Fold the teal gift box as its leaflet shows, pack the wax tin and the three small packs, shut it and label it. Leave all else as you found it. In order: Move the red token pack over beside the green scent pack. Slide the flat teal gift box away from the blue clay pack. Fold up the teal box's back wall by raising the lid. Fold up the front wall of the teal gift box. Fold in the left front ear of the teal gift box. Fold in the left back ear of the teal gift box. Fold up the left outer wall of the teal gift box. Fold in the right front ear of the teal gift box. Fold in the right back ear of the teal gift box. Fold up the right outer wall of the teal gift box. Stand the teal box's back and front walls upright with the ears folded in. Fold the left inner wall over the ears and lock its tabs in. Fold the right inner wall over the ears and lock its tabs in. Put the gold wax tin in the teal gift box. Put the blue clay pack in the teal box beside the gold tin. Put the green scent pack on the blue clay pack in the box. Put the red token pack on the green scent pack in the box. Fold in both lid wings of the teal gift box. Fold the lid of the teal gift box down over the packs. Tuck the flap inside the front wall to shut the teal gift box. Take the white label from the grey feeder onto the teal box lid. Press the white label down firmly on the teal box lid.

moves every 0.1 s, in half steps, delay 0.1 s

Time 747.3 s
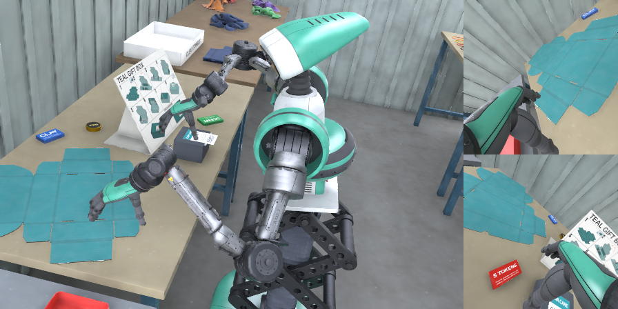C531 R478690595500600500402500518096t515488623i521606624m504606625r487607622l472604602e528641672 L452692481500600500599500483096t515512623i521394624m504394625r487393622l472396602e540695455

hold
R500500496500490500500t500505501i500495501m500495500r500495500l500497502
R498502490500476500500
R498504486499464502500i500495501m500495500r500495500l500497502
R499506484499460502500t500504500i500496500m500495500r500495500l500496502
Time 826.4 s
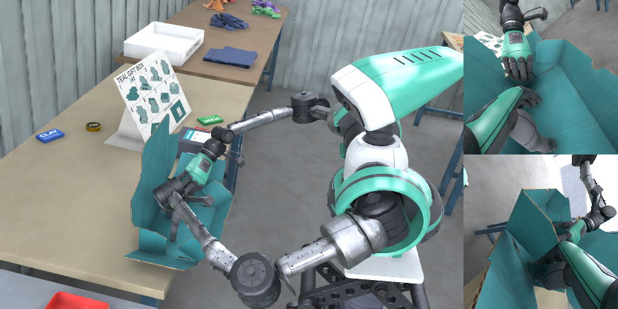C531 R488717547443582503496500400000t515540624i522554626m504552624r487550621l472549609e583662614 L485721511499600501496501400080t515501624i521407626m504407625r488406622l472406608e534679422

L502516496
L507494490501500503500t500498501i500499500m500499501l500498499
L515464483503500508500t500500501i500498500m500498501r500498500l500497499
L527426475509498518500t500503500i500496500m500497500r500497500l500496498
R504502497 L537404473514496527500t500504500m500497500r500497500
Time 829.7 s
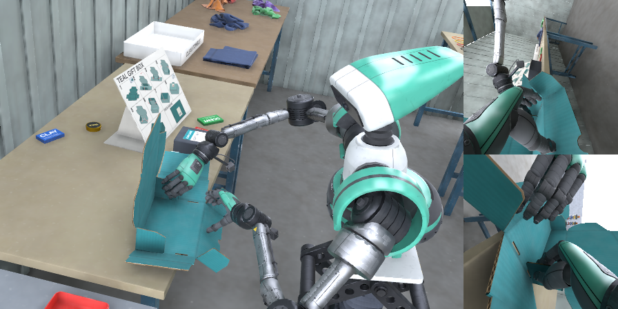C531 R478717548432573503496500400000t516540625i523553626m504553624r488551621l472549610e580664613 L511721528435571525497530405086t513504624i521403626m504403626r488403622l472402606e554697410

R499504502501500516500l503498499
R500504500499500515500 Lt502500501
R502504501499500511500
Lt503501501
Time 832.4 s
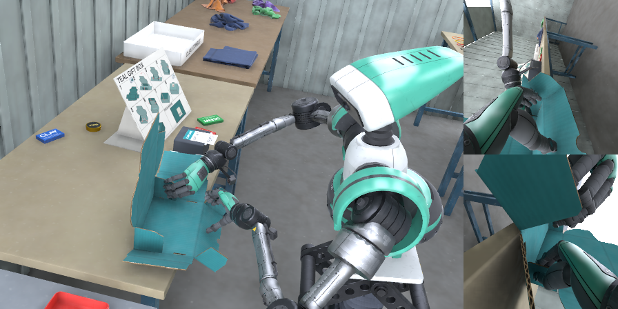C531 R478718548415553503496500400000t515539625i523552626m504552624r488551621l472550609e586667614 L511721528435571525496530405087t515504624i521403626m504403626r488403622l472402606e554697410

R500502500500500509500 Lt501500500
R500504500499500511500
R500504500499500511500
Re502500501
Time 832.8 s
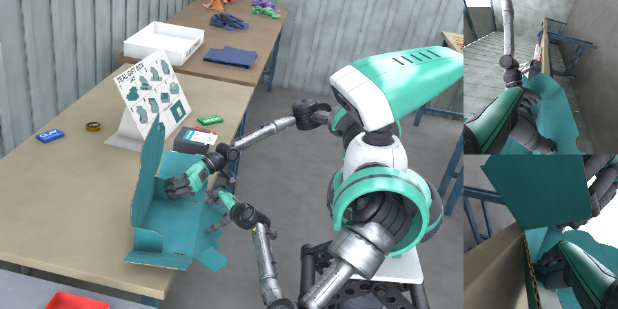C531 R478718548413549503496500400000t515539625i523552626m504552624r488551621l472550609e586668614 L511721528435571525496530405087t515504624i521403626m504403626r488403622l472402606e554697410

hold
hold
R496500503502498492500 L504502495
R496498505501496480500 L509504491
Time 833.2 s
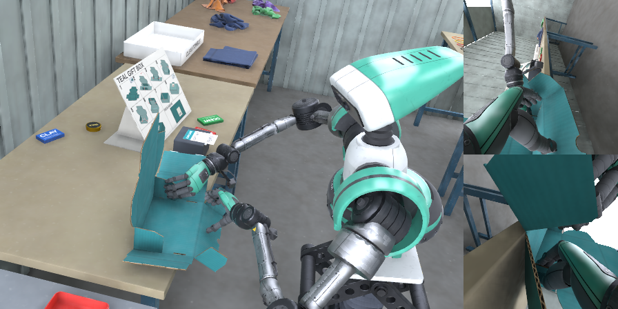C531 R478718548412548503496500400000t515539625i523551626m504552624r488551621l472550609e586668615 L511721528435571525496530405086t515504624i521403626m504403626r488403622l472402606e554697410

R495498502500494473500 L511504487t501500501
R496498500500494471500 L511504487
R496498500500494471500 L511502485
R495498502500492471500 L514504485
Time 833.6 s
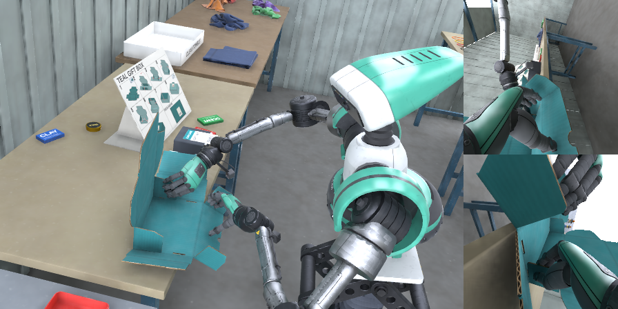C531 R478718549424565500501501400000t515539625i523552626m504552624r488550620l474549608e582665613 L514722526435571525496531405086t515503625i521403626m504403626r488403622l472402606e557697407

R496498500500492471500 L519506483t500501500
R494498499501494470500 L527508482
R496498500500494471500m500499500l499500500 L532508480t500501499
R496498498500494476500 L535506482
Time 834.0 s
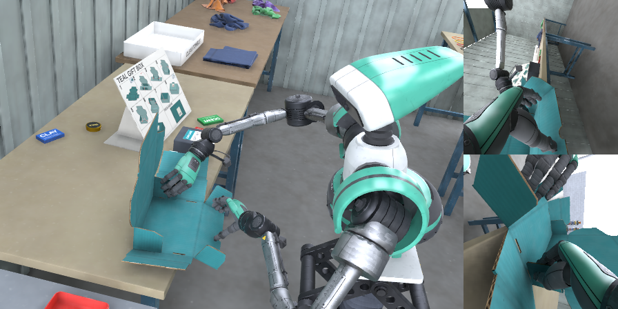C531 R477717549438578497506501400000t515539625i523553626m504552624r488550620l474548608e576664611 L519724522435571525496531405086t515504625i521403626m504403626r488403622l472402606e561697403

R498500499499496484500 L544508486
Ri497485494l499501501 L553510488e527506484
L558510490
L554510490
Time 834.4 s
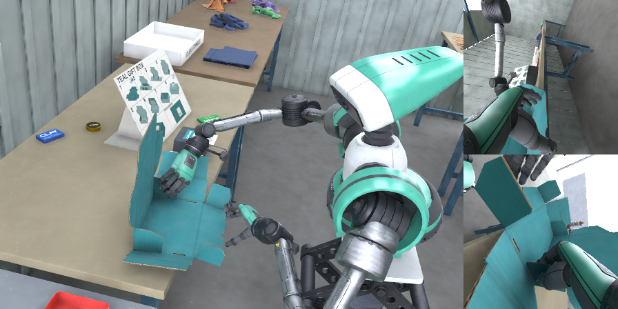C531 R477717549443582496507500400000t515540625i522553626m504552624r488550620l473549609e574663609 L527725519435571526496531405087t515504624i521403626m504403626r488403622l472402606e566698400

L534506494
hold
hold
hold
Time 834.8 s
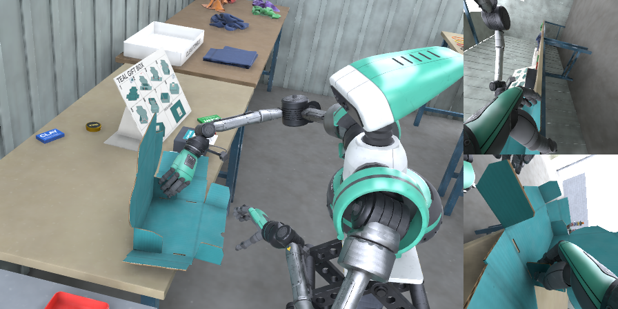C531 R477717549443582496507500400000t515540625i521553626m504552624r488550620l472549609e574664609 L533726518434571525496531405087t515504624i521403626m504403626r488403622l472402606e570699399

L515528511501492512500
L525558521500484524500
L518576531500478533500
Rt502517494m501498498l500499500 L495574538499478535500e582554570
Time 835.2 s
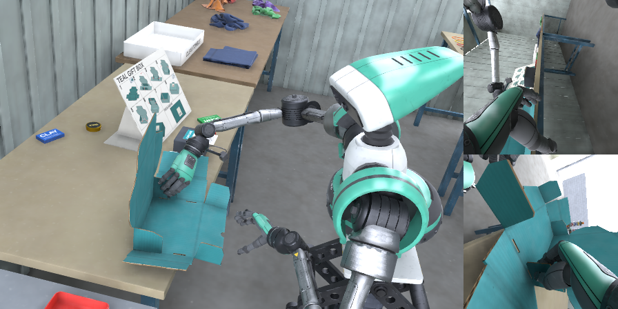C531 R477717549443582496507500400000t515540625i521553626m504552624r488550620l472549609e574664609 L536735522423562519501530405087t515504624i521403626m504403626r488403622l472402606e583708405

L483574541499478535500e562546579
L477572540499480535500e542536580
L469558536500484527500
L454536531500490518500
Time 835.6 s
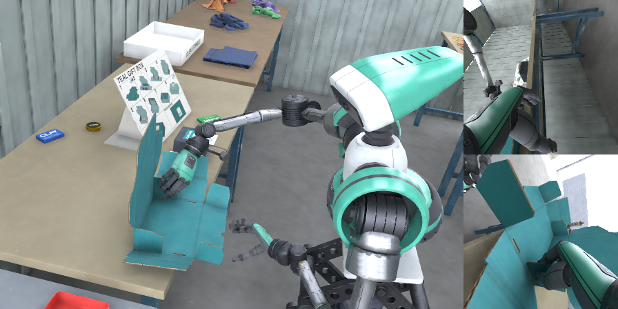C531 R477717549443582496507500400000t515540625i521553626m505552624r488550620l472549609e574663609 L532748528411544508507530405087t515504624i521403626m504403626r488403622l472402606e591714417

L440518522500496509500
Rm500498500 L439504517
L459484511
L486466506499502497500
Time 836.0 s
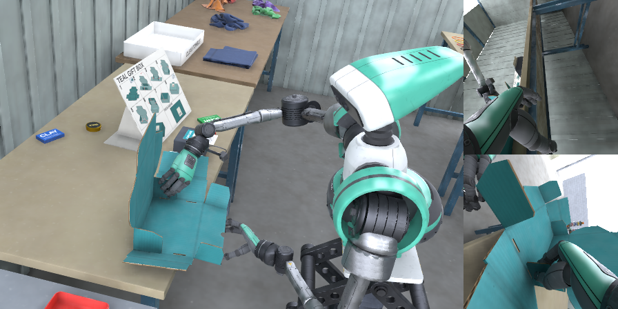C531 R477717549443582496507500400000t515540625i521553626m505552624r488550620l472549609e574663609 L520750533408539505508531405087t515504624i521403626m504403626r488403622l472402606e587717427

L509452500500502496500
L517446497502502492500
L517440497502504486500l499499500
L511438496501506479500
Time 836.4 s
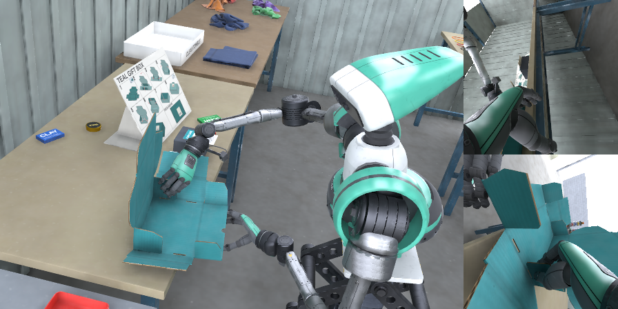C531 R477717549443582496507500400000t515540625i521553626m505552624r488550620l472549609e574663609 L522741533410543507508531405087t515504624i521403626m504403626r488403622l473402606e588716425

L502442496502510472500l499500500
L495450497503512466500
L489456499502512463500
L485460499503510466500
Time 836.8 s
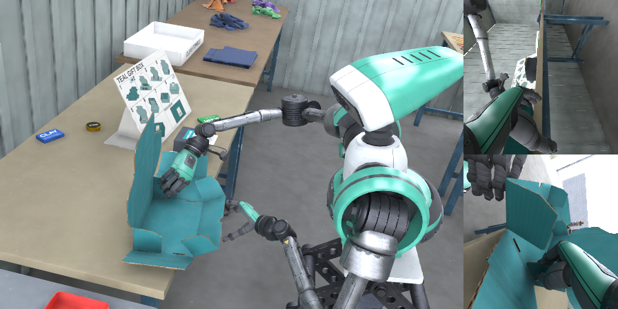C531 R477717549443582496507500400000t515540625i521553626m505552624r488550620l472549609e574663609 L522730533423563514508531405087t515504624i521403626m504403626r488403622l473402606e578713420

R500502500501500498500 L476458500503508475500
R500502500500500496500t503516495m500498499r500499500l501499499 L469458501501504485500
R500502500 L460462501
R500504500 L457472502
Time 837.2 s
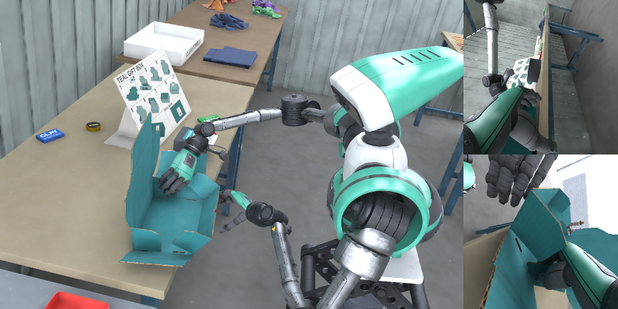C531 R477717549444583496507500400000t515540625i521553626m505552624r488550620l472549609e574663609 L519723533432571518507530405087t515504624i521403626m504403626r488403622l474402606e570710420

R498506499501500503500 L459482502l497500500
R494508499500500509500 L466490501
R491508500499500515500 L471496501l496500500
R488510501498500517500 L475500501l495499500
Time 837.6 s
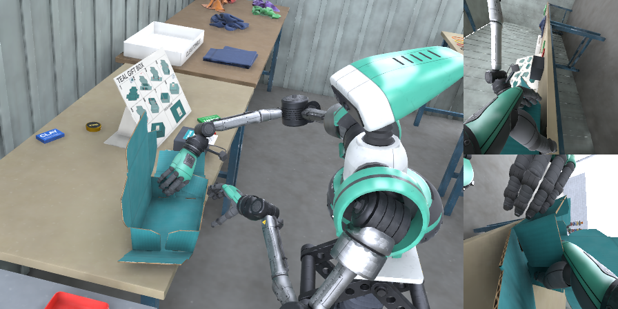C531 R476716549440580496507500400000t515540625i521553626m505552624r487550621l472549609e574664609 L512719533432571518507530405087t515504624i521403626m504403626r488403622l474403605e563708421

R492510503498500517500 L479502501r499499500l495500500
R496508503498500517500 L485500499l495500500
R502508501498500517500 L489498499l494501501
R505506498498500517500
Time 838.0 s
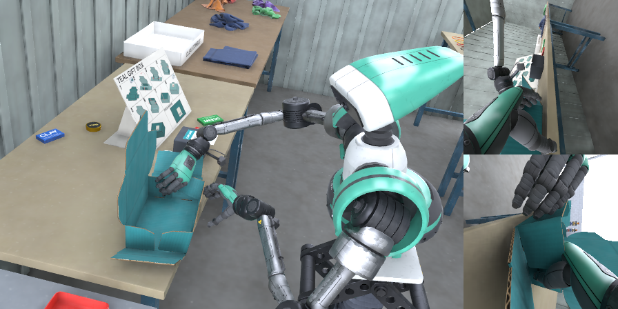C531 R474717549432573495507500400000t515539625i521553626m505552624r487550621l472549609e577666610 L510720533432571518507530405087t515504624i521403626m504403626r488403622l476406606e562707421

R505506498500498518500 Lr498498499l493501501
R507506499500498518500 Ll493502501
R507506499499500515500 Lr498497499l492501501
Lr498497500l492500501
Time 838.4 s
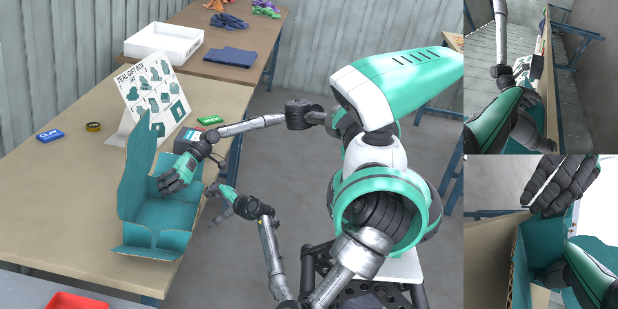C531 R473717549426568495507500400000t516539625i521553626m505552624r488550621l473548609e578667610 L510720534432571518506530405087t515504624i521403626m504403626r488403621l477409607e562707421

Rt502518493l500501500 Lr497496500l491500501
R506504496500498504500 Ll490501501
Ll491500500
R508504497 Lr498495500l490501500
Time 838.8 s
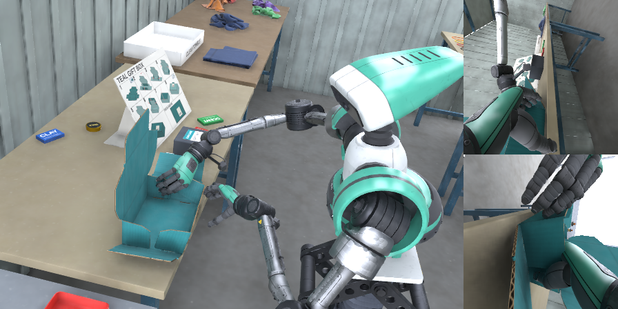C531 R473717549426567495507500400000t516539625i521553626m505552624r488550621l473549609e579668611 L510720534432571518506530405087t515504624i521403626m504403626r488403622l476411608e562707421

Ll491501501
hold
Ll491501501
R506504496501498503500 Ll490501501
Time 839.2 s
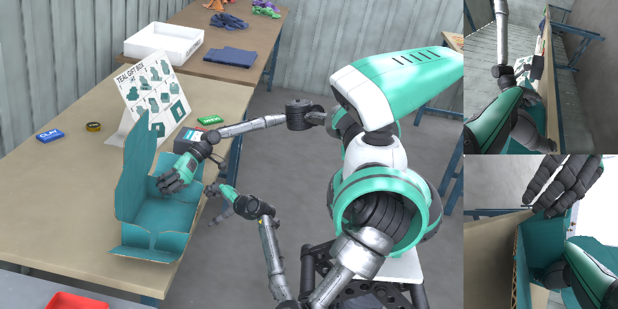C531 R473717549426567495507500400000t516539625i521552626m505552624r488550621l473549609e579668611 L510719534432571518506530405087t515504624i521403626m504403626r487401622l476412609e562707421

R506504496502498492500
R504502495501498485500 L486500498r499499499l489500500
R504502497501498485500 L482500496503498499500r501501500
R503500499501498489500 L478500494501500498500r501503500l493498499
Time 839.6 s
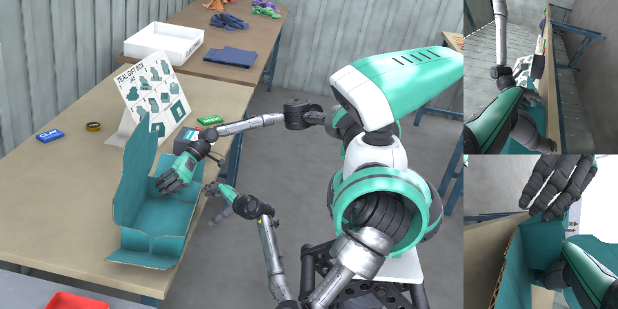C531 R474717549432573495507500400000t515539625i521552626m505552624r487550621l473550609e577667610 L509719534431571518506531405087t515504624i521403626m504403626r486399621l470413609e562707421

R503500499502500492500 L476500491501500498500
R503502499501500494500e494490499 L477502491501500498500r501502500l495500500
L483504494l496501500
L487504498l497502501
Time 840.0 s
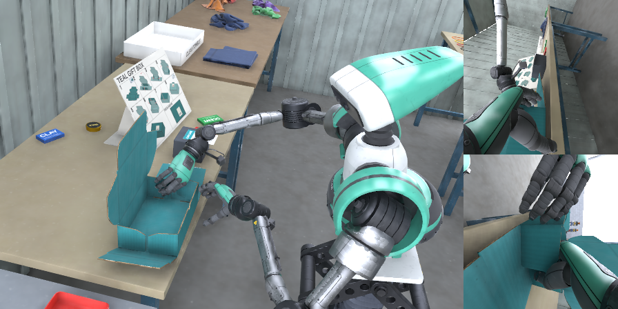C531 R473717549435576495507500400000t514539625i521553626m505552624r488550621l473549609e575665609 L507718532431570521504532405087t515504624i521403626m504403626r487402621l469411609e561705419

Ll498503501
Ll499503501
R504502500500500500500
R506504501499500506500 Ll499502500
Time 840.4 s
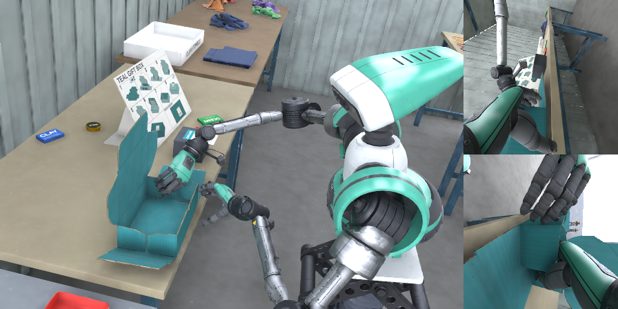C531 R473717549435576495507500400000t514539625i521553626m505552624r488550621l473549609e575665609 L506718532431570521504532405087t515504624i521403626m504403626r488402621l472413609e560705419

R506504501498500513500t505518494i499486495 L495506497l500499499
R506504501499500515500 Ll498498499
R506502501499500515500 L498504499l498498499
R506502501498500513500 L498502499l499499500
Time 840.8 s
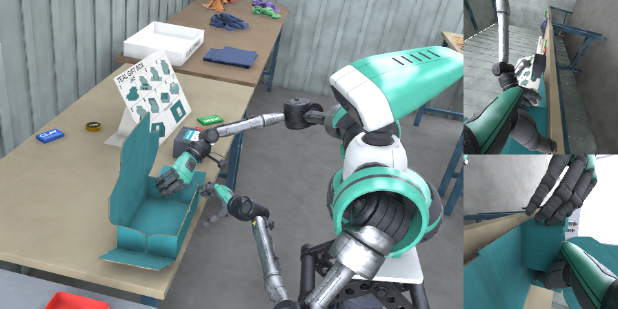C531 R474717549428569495507500400000t516539625i522552626m505552624r487550621l473550609e578667611 L507719532432570520504532405087t515504624i521403626m504403626r488402621l474413608e561705419

R504502500499500511500 L498500499l500499500
R503502499 L498500499
R503502499500498504500 Lr498500501l499500500
hold
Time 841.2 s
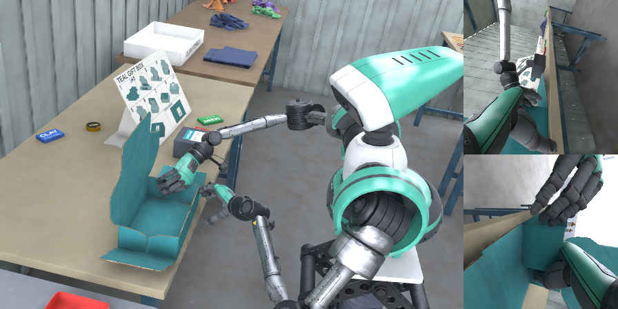C531 R474717549425566495507500400000t516538625i522551626m505552624r487550621l473550609e579668611 L507719532432571520505531405087t515504624i521403626m504403626r489402621l475413608e561706419

L496500498
Rt502519493l501500500 Lt500495501i500503500m500503500r499504500l498502502
R503502499499500506500 Lt500489501i500509500m500509500r499509500l498499501
R503502499500500509500 Lt500488500i500511500m500511500r499498500
R503502499501498512500 L498500495t500494500i500502500m500500499r499500500l497494499
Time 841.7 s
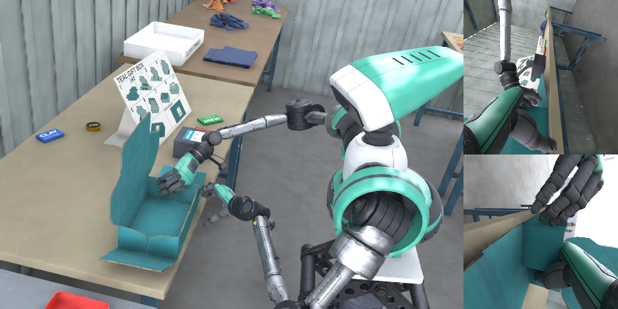C531 R474717549425566495507500400000t516538625i522551626m505552624r487550621l473550609e579668611 L507718532432571520505532405079t515500625i521406626m504406626r488403622l475415610e561705419

R503502499501498512500 L506498483t500493500i500502500m500501500r499500500l498498499
R503504499 L524488458499500497500t500493500i500503500m500502500r499500500l498499500
L534484430497504492500e504464422
Rr501497499l499500500 L523484405495512482500t500494500i500504500m500504500r500501500e489428393
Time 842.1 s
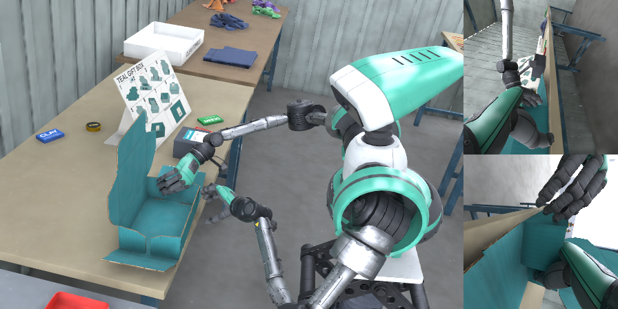C531 R474716549422562495507500400000t516538625i522551626m505552624r487551621l473550609e580668611 L509717529432571520505531405063t515490625i521412626m504411625r488402622l473412609e562705415

L502490390492518474500t500504500i500501500m500502500r500512500
L490490382491522472500i500499500
L487490383492522470500i500499500
L486490387491518472500
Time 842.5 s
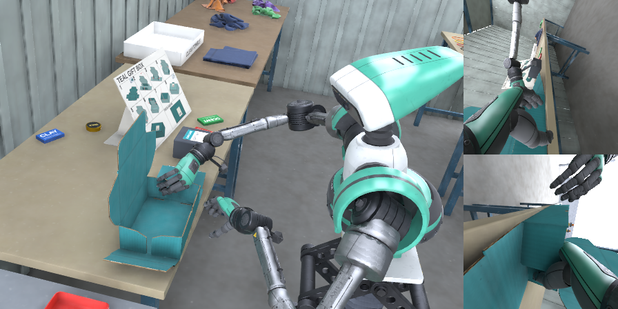C531 R474716549422562495507500400000t516538625i522551626m505552624r488550621l472550609e580668611 L512715508446581524498527404060t515489625i521415626m504414625r487411622l473412609e560686392

L483490392491516472500
L483492392491518472500e535432455
L484490390493520472500
L486490387494520471500
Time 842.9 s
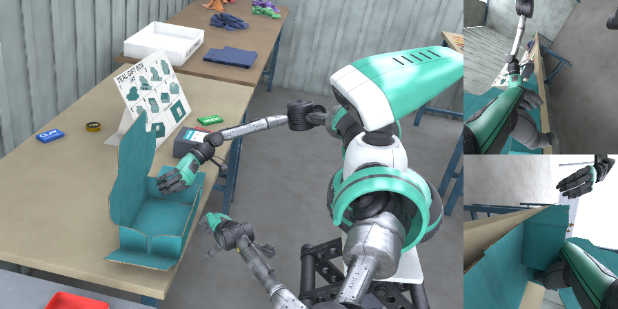C531 R474716549422562495507500400000t516538625i522551626m505552624r488550621l472550609e580668611 L511713486465590525490522403062t515491625i521415626m504415625r487413622l473412609e564664379

L485490384492520470500
L485492384491522469500
Rt501519493 L483490383491522472500
L478490385491518473500
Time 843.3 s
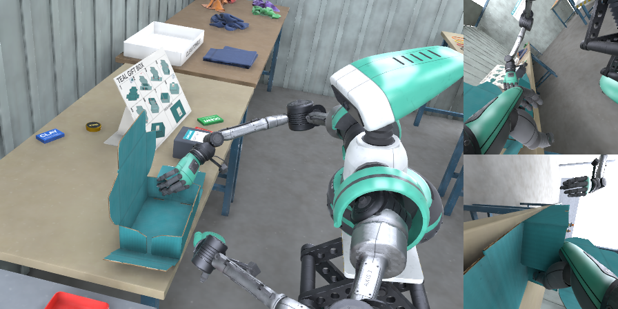C531 R474716549422562495507500400000t516538625i522551626m505552624r488550621l472550609e580668611 L509711463487596524480521404062t515491625i521415626m504415625r487413622l473412609e569658375

L470492388490514480500
L456496397489510486500
L441496405487506494500
L427496425486500498500
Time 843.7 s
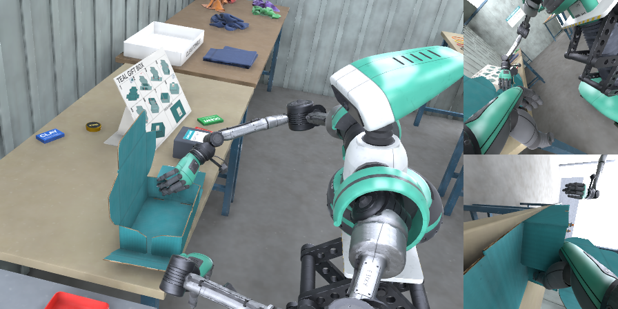C531 R474716549422562495507500400000t516538625i522551626m505552624r488550621l472550609e580668611 L504710440503598519472519406062t515491625i521415626m504415625r487413622l473412609e567658375

L419498448488496501500
L411500477493492501500
L407502500496488500500e430522553
L402500515496486500500e426514562
